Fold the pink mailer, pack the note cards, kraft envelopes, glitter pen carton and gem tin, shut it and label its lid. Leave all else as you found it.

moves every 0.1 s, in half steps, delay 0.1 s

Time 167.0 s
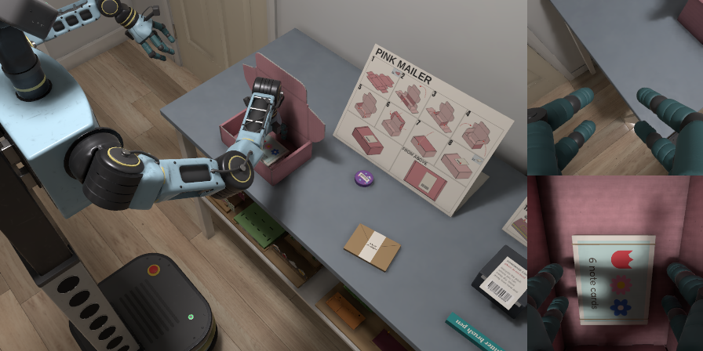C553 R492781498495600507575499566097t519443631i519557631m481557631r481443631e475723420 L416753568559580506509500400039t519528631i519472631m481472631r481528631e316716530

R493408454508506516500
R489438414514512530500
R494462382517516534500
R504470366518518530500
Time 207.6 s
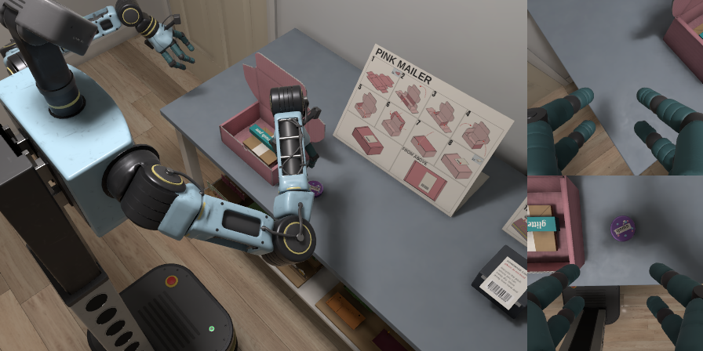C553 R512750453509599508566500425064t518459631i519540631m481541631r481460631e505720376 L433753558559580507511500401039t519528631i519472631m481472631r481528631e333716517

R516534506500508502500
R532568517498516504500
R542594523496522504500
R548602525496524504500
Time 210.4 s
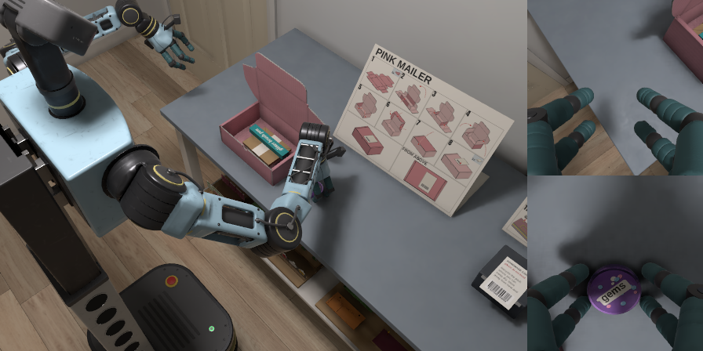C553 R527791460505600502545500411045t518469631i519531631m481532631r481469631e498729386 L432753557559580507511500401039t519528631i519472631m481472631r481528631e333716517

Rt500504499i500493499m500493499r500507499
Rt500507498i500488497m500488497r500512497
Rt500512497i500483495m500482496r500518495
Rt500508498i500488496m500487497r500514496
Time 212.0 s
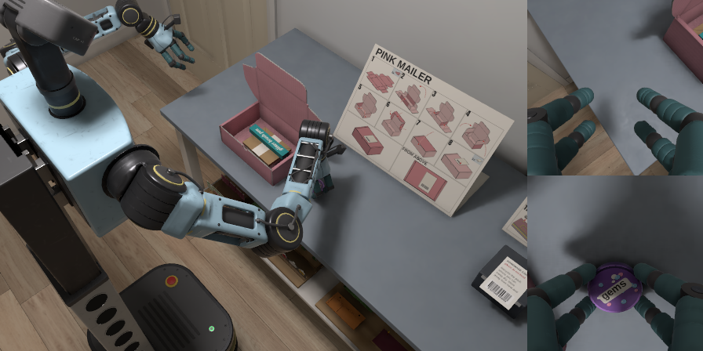C553 R527786460505600502545500411033t519475630i519525631m481527631r481473631e500728386 L433753557559580507511500401039t519528631i519472631m481472631r481528631e333716517

R434412515
R408410523500496500500
R396414528500492500500
R391424544500486502500e495496548
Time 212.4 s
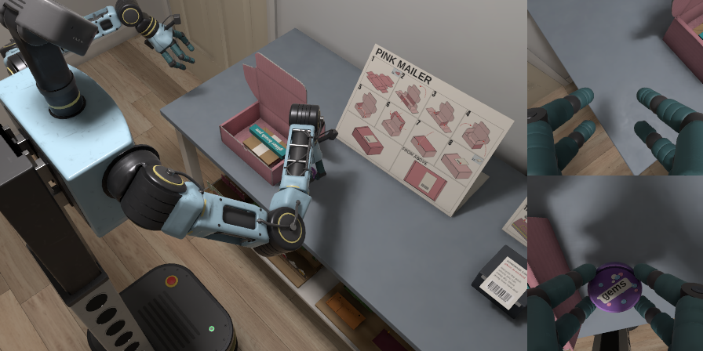C553 R517772463505600503546500411033t519475630i519525631m481527631r481473631e500727387 L433753557559580507511500401039t519528631i519472631m481472631r481528631e333716517

R391440560500482502500e489494568
R399462580500478502500
R406484595500476500500
R418504601500476500500
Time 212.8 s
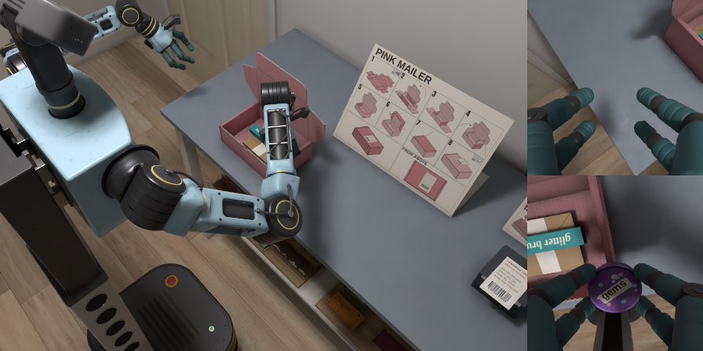C553 R500763473505600503555500416033t519475630i519525630m481527631r481473631e497726399 L432753557559580507511500401039t519528631i519472631m481472631r481528631e333716517

R428512599500476500500
R445514583500480500500
R457512563502486500500
R475508538502492500500
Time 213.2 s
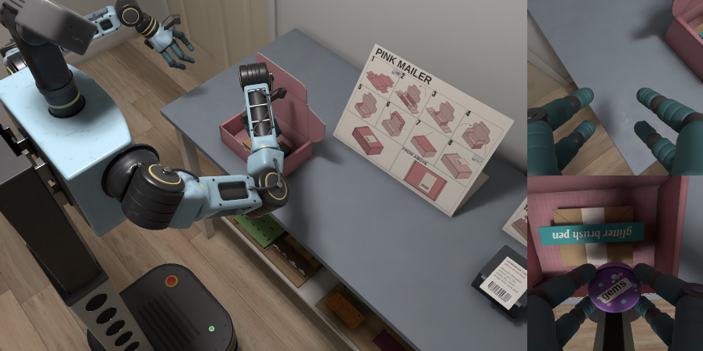C553 R490764487504600503564499423033t519475630i519525630m481527631r481473631e492725411 L432753558559580507511500401039t519528631i519472631m481472631r481528631e333716517

R488504516
hold
hold
hold
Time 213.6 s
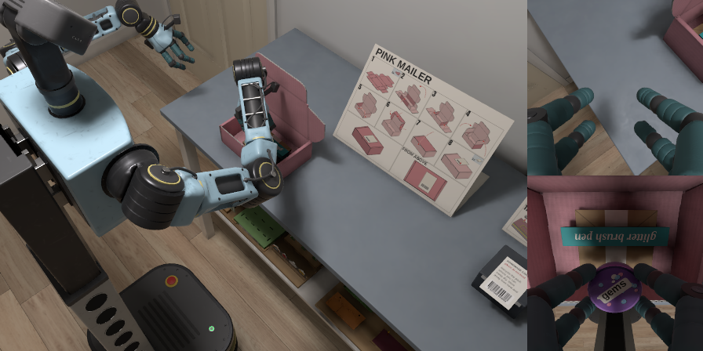C553 R486766492504600503567500425033t519475630i519525630m481527631r481473631e489724415 L432753557559580507511500401039t519528631i519472631m481472631r481528631e333716517

R500520498
R502540500
R502558500i501487496m501484495r501517495e494510498
R502562498
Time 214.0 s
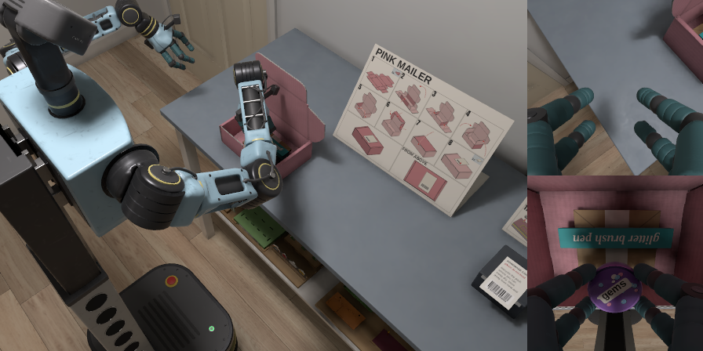C553 R486769493504600503567500426033t519475630i519525630m481527631r481473631e489725415 L432753558559580507511500401039t519528631i519472631m481472631r481528631e333716517

R500564498
R500562496i501487496m501485495r501517495
R500552498i501487496m501485495r501517495
R500542496t499506499i501490498m501488497r501513497
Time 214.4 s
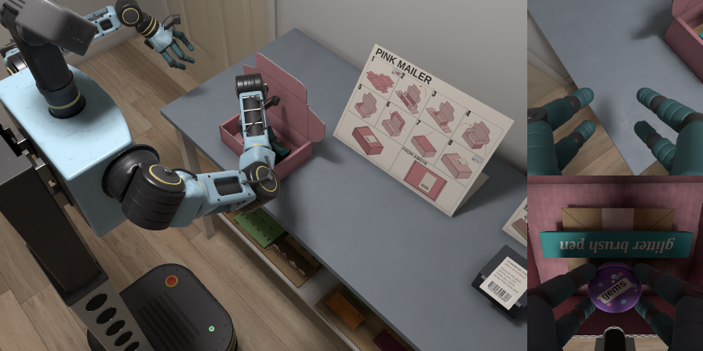C553 R487780493504600503567500425033t519475630i519525630m481526630r481473631e487727414 L432753558559580507511500401039t519528631i519472631m481472631r481528631e333716517

Rt500502499i500497499m500496499r500504499
Rt500499500i500501500m500501500r500499500
R500504498t500497500i500503500m500503500r500497500
Rt500495500i500505500m500505500r500495500
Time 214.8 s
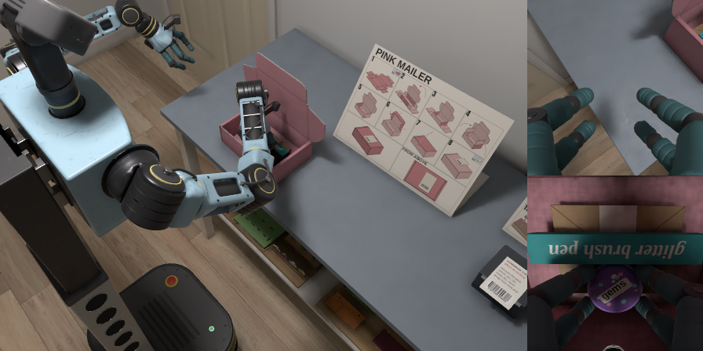C553 R487784493504600503567500426036t519474630i519526631m481528630r481472631e486728414 L432753558559580507511500401039t519528631i519472631m481472631r481528631e333716517

Rt500488500i500512500m500511500r500489500
Ri500510500m500509500r500492500
Rt500494500m500505500
Rt500498500
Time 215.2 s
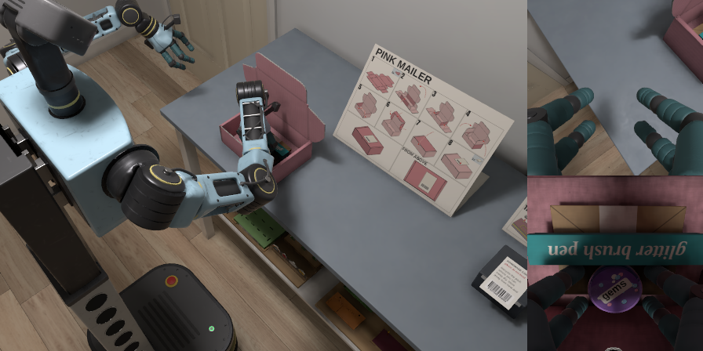C553 R487785493504600503567500425057t519463630i519536631m481537630r481463631e486728414 L432753558559580507511500401039t519528631i519472631m481472631r481528631e333716517

Rt500500501m500500501
Rt500497501i500503501m500503501r500497501
R498494496r500497500
R498492498i500503500
hold
R500496498
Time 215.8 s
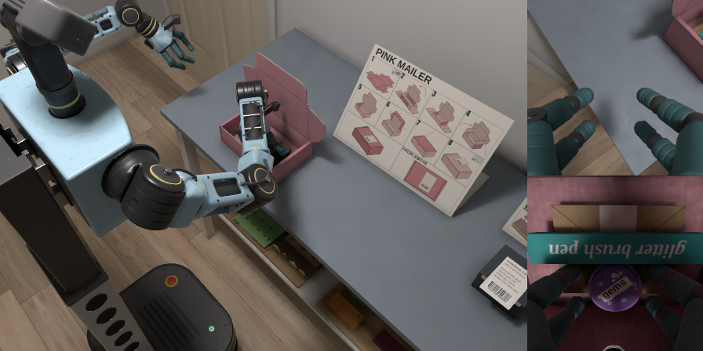C553 R487784493504600503567500425064t519460631i519540631m481539631r481460631e486728414 L432753558559580507511500401039t519528631i519472631m481472631r481528631e333716517

hold
hold
R500468496 L530490486502520500500t500495500i500505500m500505500r500496501
R500438496 L560482477504538502500
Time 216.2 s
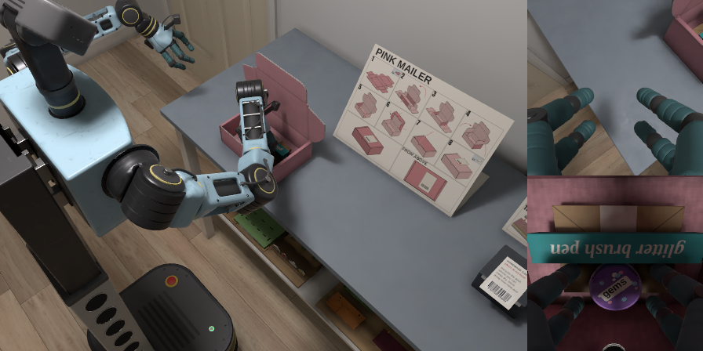C553 R487784493504600503567500425065t519460631i519541631m481540631r481460631e486728414 L433753557559580506511500401039t519528631i519472631m481472631r481528631e333716517

R500416498 L585474469506554502500t500495500r500496500
R502408496502498500500t500506500i500494500m500495500r500506500e522474504 L595470464506560502500i500503499m500503499r500497499
R506402486514482500500t500512500i500488500m500489500r500512500e536478479 L597468462508562500500t500494499i500509498m500509498r500491498
R512396474526464496500t500512500i500488500m500488500r500512500 L597468462508562500500t500498499i500503499m500503499r500496499
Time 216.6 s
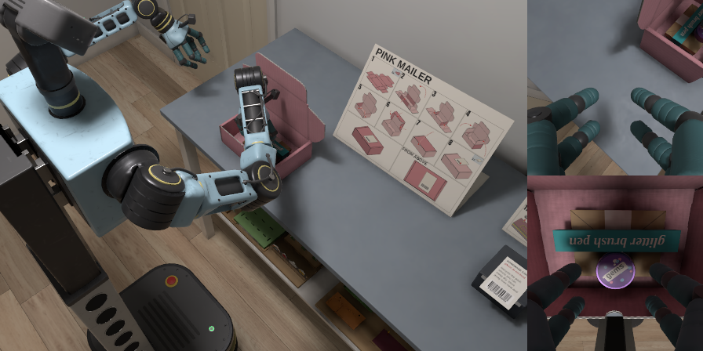C553 R487771493504600505567501426059t519463631i519538631m481538631r481462631e489726414 L446749553558581492482503402028t519522631i519477630m481477631r481523631e345719522

R517392462536450497500t500511500i500488500m500488500r500512500 L597468460508562500500t500501500i500499501m500499501r500500501
R519392458538444495500t500503499i500495499m500495499r500505499 L597468460508562502500
R519392458540442495500t500504500i500496500m500495500r500504500 L597468462508562502500
R519394460542442493500t500504499i500495499m500494498r500504499 L595470464508560502500
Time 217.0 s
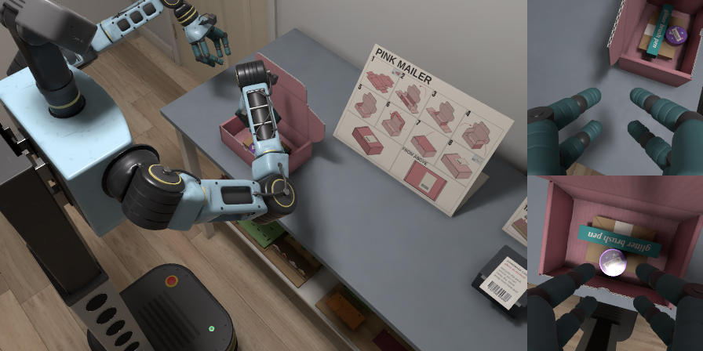C553 R489753488503597525584511447037t519474631i519527631m481526631r481474631e497724404 L461745547551582475449506414027t519522631i519479631m481479631r481521631e364720526

R521394460542442495500t500508498i500490498m500488497r500510498 L583472467506550500500
R521392460542442495500t500502500i500498500m500497500r500503500 L564476471504538500500
R521392458542442495500t500498501i500501501m500503501r500499501 L540484481504522500500
R521392460542440493500
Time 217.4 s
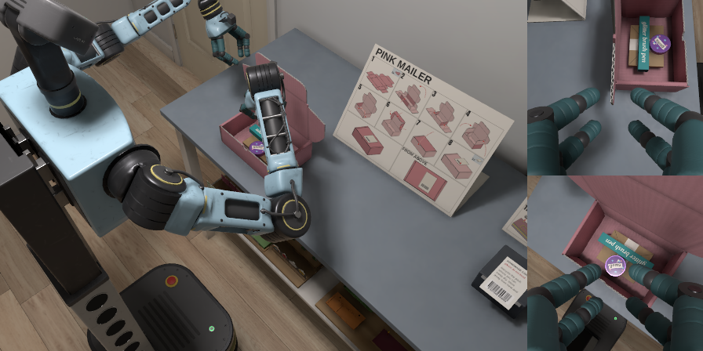C553 R493736483494588546597517480026t519479630i519521630m481519630r481479630e503722391 L474741542542583465428508431028t519522631i519478631m481478631r481522631e384715526

R523392462542440493500r500497501
R529394468544440495500
R544406481544442495500i500501500 L498498498
R562426497544442495500
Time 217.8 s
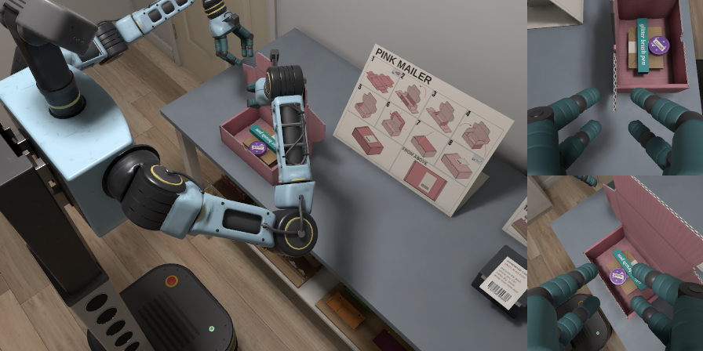C553 R497717477477574563597513521031t519476631i519523631m481524631r481476631e506718379 L476740541541584464426508433028t519522631i519478631m481478631r481522631e387714526

R578464519544442495500
R585504537544442495500
R585536551544442495500
R579550555542446495500
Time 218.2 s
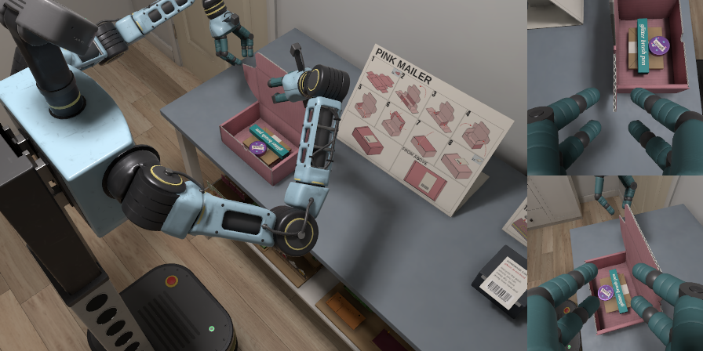C553 R509713481459561567587503550032t519476631i519524631m481524631r481476631e506718381 L476740541542584465426509433028t519522631i519478631m481478631r481522631e387714526

R563550549530462496500
R545542539518480496500
R526526522
hold
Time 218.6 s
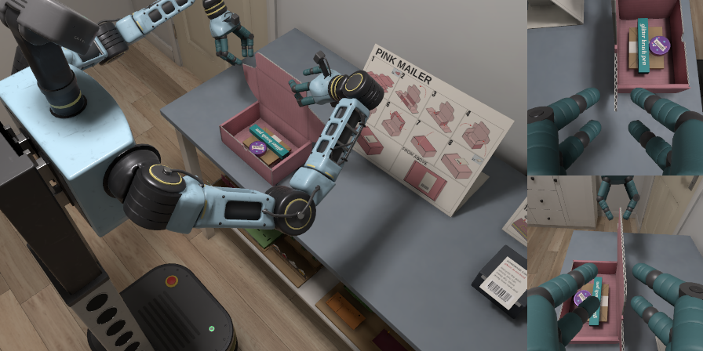C553 R519721489445551567574492567032t519476631i519524631m481524631r481476631e505717394 L476740541542584465426508433028t519522631i519478631m481478631r481522631e387714526

R502504502
hold
hold
hold
R488508512t500503499i500496499m500496499r500504499 L506514492t500498500i500504499m500504499r500496499
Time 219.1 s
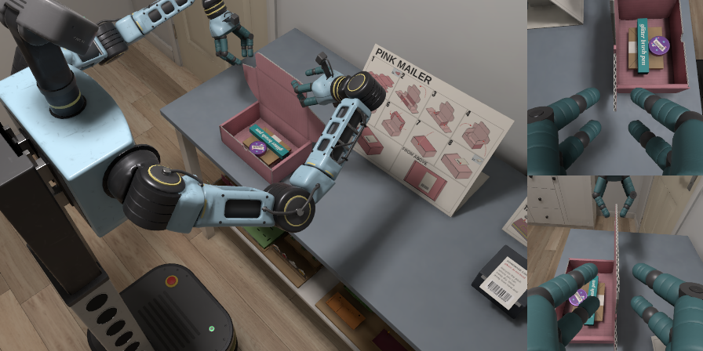C553 R520721490446551567574491566032t519476631i519524631m481524631r481476631e505717394 L476740541542584464426508433028t519522631i519478631m481478631r481522631e387714526

R480516524t500510497i500485496m500485496r500515496 L512530484t500493498i500511497m500511497r500488497
R471524532t500504499i500494499m500494499r500507499 L518542478t500497500i500505499m500505499r500494499
R469528536t500511497i500484495m500484495r500516495 L520548478t500501501i500498501m500499501r500502501
R465530535t500496502i500506502m500506502r500494502 L522548478
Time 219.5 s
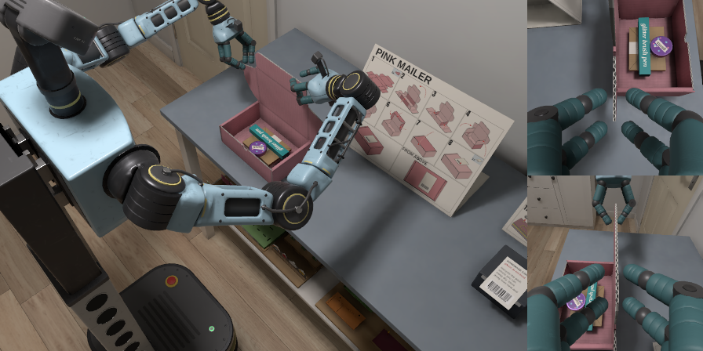C553 R517724493446551567574491567016t519483629i519515629m481515629r481485629e504718396 L478745539541584464426508433017t519518630i519485630m481484630r481514630e388716525

R467526533500500500500 L522546478i500496501m500496501r500505501
R476518524 L514532482
hold
hold
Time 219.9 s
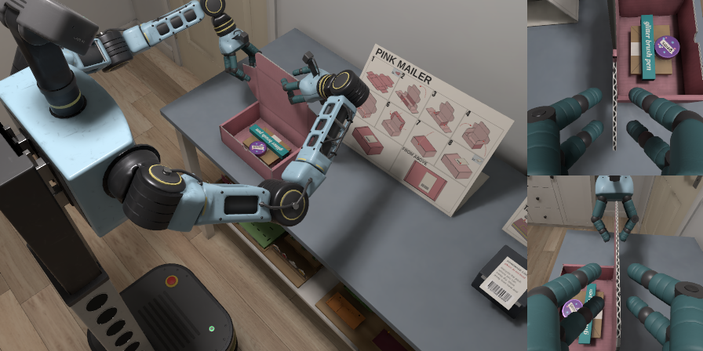C553 R513728499446551567574492567024t519479631i519520631m481520631r481480631e502720399 L481752536541584464426508433024t519520632i519480631m481480631r481520631e390718523

Rt500505500i500496500m500496500r500505500 Lt500494500i500505500m500505500r500495500
Rr500505500
Rt500505500r500505500 Lt500494499m500505500r500495500
Rt500505500i500496500m500496500r500505500 Lt500494500i500505500m500505500r500495500
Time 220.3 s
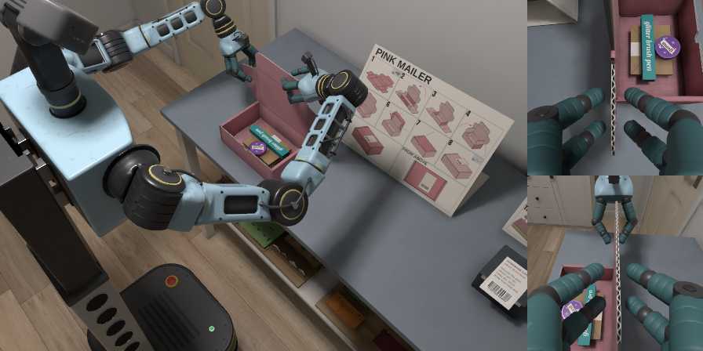C553 R512729499446551567574492567018t519483631i519518631m481517631r481483631e502720400 L482752536542584464426508433016t519515632i519484631m481484631r481516631e390719523

Rt500505500i500496500m500496500r500505500 Lt500494500i500505500m500505500r500495500
Rt500505500i500496500m500496500r500505500 Lt500495500i500505500m500505500r500495500
Rt500505500i500496500m500496500r500505500 Lt500494500i500505500m500505500r500495500
Rt500505500i500496500m500496500r500505500 Lt500495500i500505500m500505500r500495500
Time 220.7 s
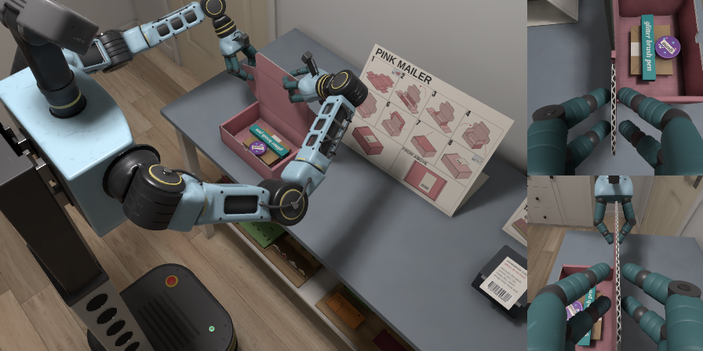C553 R512728499446551567574492567007t519490631i519513631m481513631r481489631e502720400 L482752536542584464426508433003t519508631i519489631m481490631r481510631e390719523

Rt500505500i500496500m500496500r500505500 Li500505500m500505500r500495500
Rt500505500i500496500m500496500r500505500 Lt500494497i500507497m500507497r500493497
Ri500501500m500496500 Lt500484491i500522488m500522488r500479488
Rt500505497i500493497m500493497r500507496 Lt500476484i500534476m500534476r500467476
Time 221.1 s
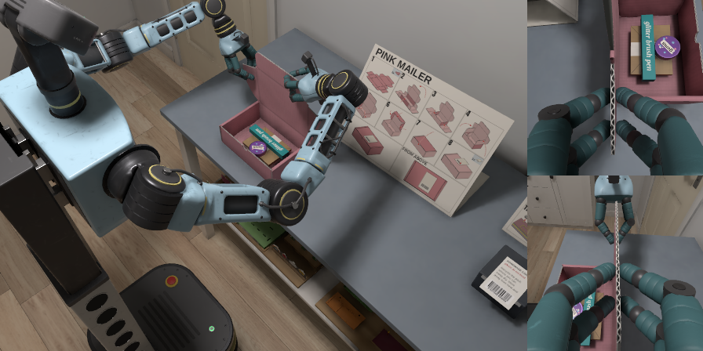C553 R512728499446551567574492567000t519494632i519511631m481510631r481493632e502720400 L482752536542584464426508433000t519506632i519491631m481492631r481507631e390719523

Rt500515492i500477488m500478488r500522487 Lt499474482i500537471m500536471r500465472
Rt500523485i500464476m500466476r500533475
Rt499524483i500462471m500463471r500536471 Lr500466473
Ri500463472m500464472r500535472 Lt500475483m500535472
hold
Rt500523484
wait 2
R492500492514500484500
R486502486526500470500
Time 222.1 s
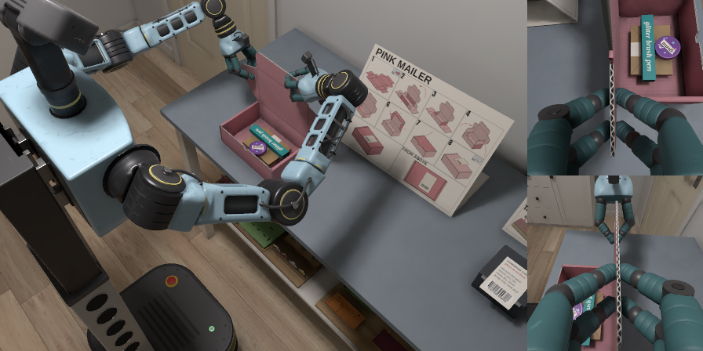C553 R512729499446551567574492567000t519497630i519509630m481508630r481496630e502720400 L482752535542584464426509433000t519505630i519492631m481493630r481506630e390719522

R480504482539500459500e489542438
R480506480543500453500 L498498498
R480510480543498451500
R482512480543498451500
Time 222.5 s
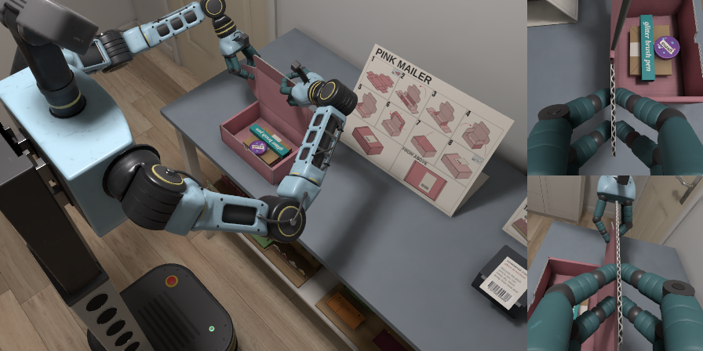C553 R510729497456548576570466563000t519497630i519509630m481508630r481495630e500726391 L482752536542584464426509433000t519505630i519493630m481493630r481506630e390719522

R482512482545498451500
R482514484545500451500
R482516484545500451500
R484520486545500451500t500522486
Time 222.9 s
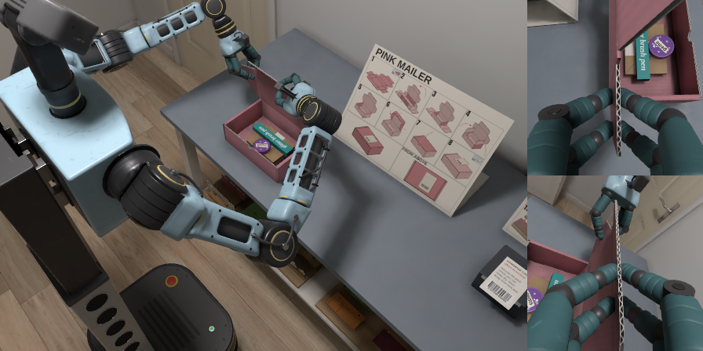C553 R508731495467539586557435551000t519497629i519509631m481507630r481495630e495733381 L482752536542584465426509433000t519505630i519493630m481494630r481506630e390719522

R486520488545500451500
R488522490543500451500
R490524490543500451500
R492524492543500451500
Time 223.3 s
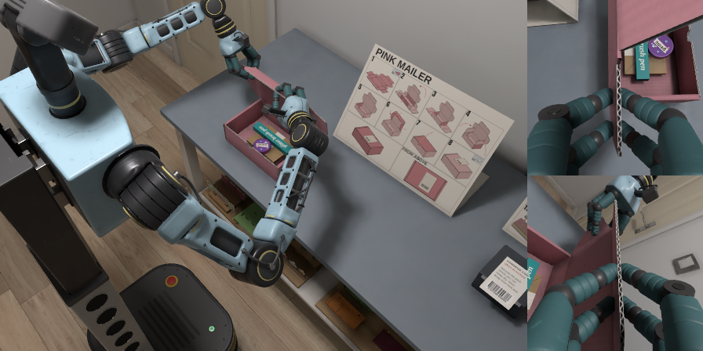C553 R506734493476524594536412532000t519497629i519509630m481507630r481495630e487739374 L482752536542584465426509433000t519505630i519493630m481494630r481506630e390719522

R494526494545502449500
R496526496545502449500
R498526496545502449500
R498526498543502449500
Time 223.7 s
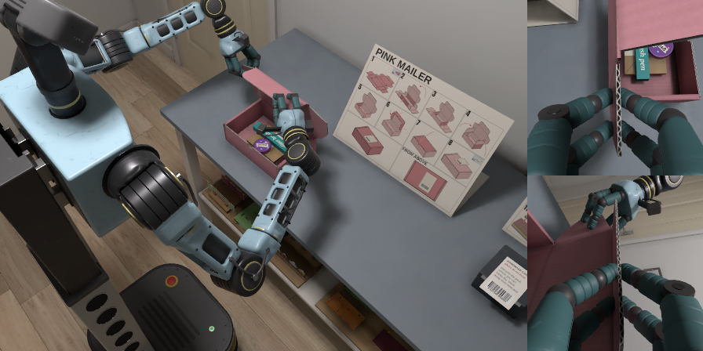C553 R505738492480504598507400505000t519497629i519509630m481507630r481495630e475747374 L482752536542584465426509433000t519505630i519493630m481494630r481506630e390719522

R500526500543502449500
R502524502541502451500
R500516502531502464500
R500506500516502482500
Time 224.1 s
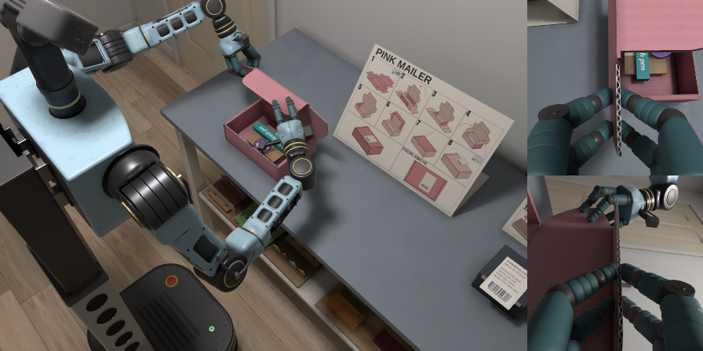C553 R505742493479488597484403485000t519497629i519509630m481507630r481495630e468750379 L482752536542584465426509433000t519505630i519493630m481494630r481506630e390719522

R498492498494502506500
R496482496474502526500
R496474494461502539500
R496472494457502545500t500516490i500470480m500472481r500529480
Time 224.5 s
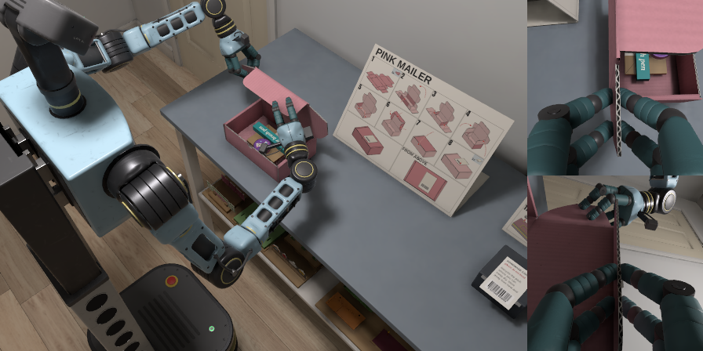C553 R505742493479490597485402487000t519497629i519509630m481507630r481495630e470749378 L482752536542584465426509433000t519505630i519493630m481494630r481506630e390719522

R498470496457502547500t500506497i500489495m500490495r500511495
R500472498459502545500t500499500i500501500m500501500r500499500e573462469
R502474492461502543500t500497500i500503500m500503500r500497500
R506474484465500539500t500495500i500504500m500505500r500495500
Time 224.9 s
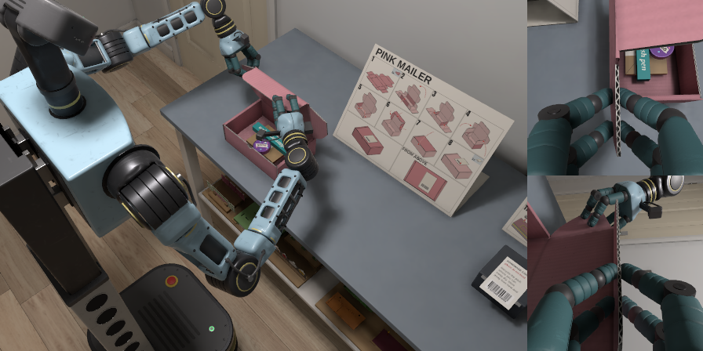C553 R505738493480508598511401511000t519495630i519512631m481509631r481493631e480744372 L482752536542584465426509433000t519505630i519493630m481494630r481506630e390719522

R513470464467500537500t500482501i500515500m500516500r500483500
R517466444471500534500i500517499r500485500
R523464424476500528500i500513500m500509501r500489500
R523464418482500520500i500502500
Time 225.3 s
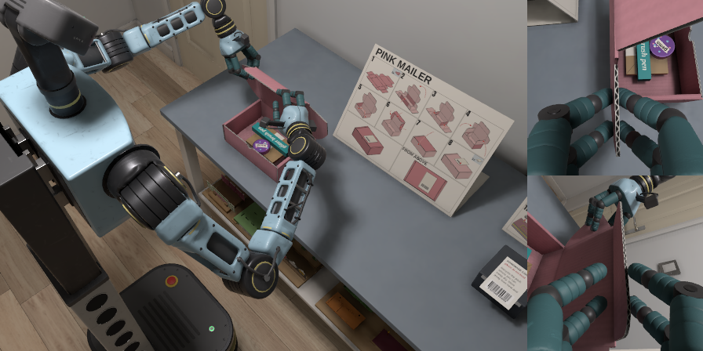C553 R507734488478520595529408526025t519481631i519523631m481520631r481481631e486739368 L482753536542584465426508433000t519505630i519493630m481494630r481506630e390719522

R517472436i500496500
R509484464494498506500t499500500
R502492486
hold
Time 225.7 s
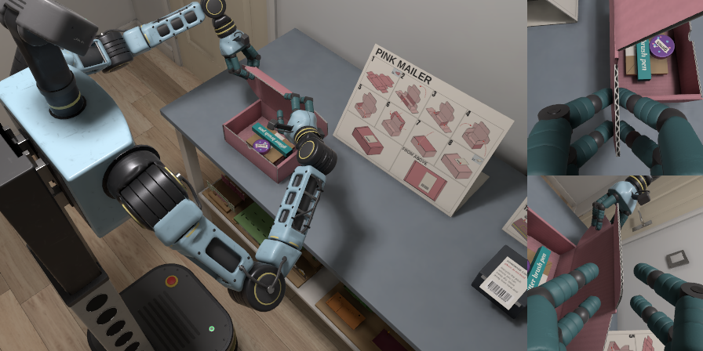C553 R510729477476526594537413533031t519477631i519525631m481523632r481477631e489735360 L482752535541584465426508433000t519505630i519493630m481494630r481506630e390719522

R498498498
hold
R504496488492504504500t500502499i500497499m500495498r500504499
R514494472474508512500t500507498i500489497m500487496r500512497
